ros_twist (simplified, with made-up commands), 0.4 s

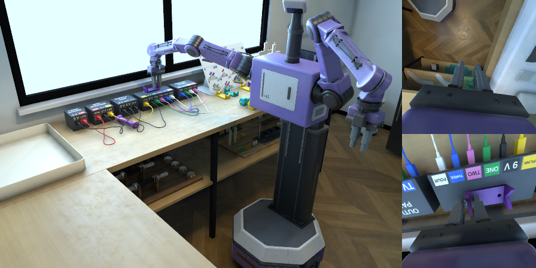R 236 -820 110, 0 0 -100, 100 1 0, 25. L 330 486 276, 0 0 -100, 0 100 0, 24. Base. Camera 1337 915 801, -57 -69 -45, -77 64 0

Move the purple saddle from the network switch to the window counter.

right_twist: {linear: {x: -0.001, y: 0.002, z: 0.001}, angular: {x: 0.00, y: 0.00, z: 0.00}}
right_gripper: {position: 0.000}
left_twist: {linear: {x: 0.000, y: 0.000, z: 0.000}, angular: {x: 0.00, y: 0.00, z: 0.00}}
left_gripper: {position: 0.024}
cmd_vel: {linear: {x: 0.000, y: 0.000}, angular: {z: 0.000}}
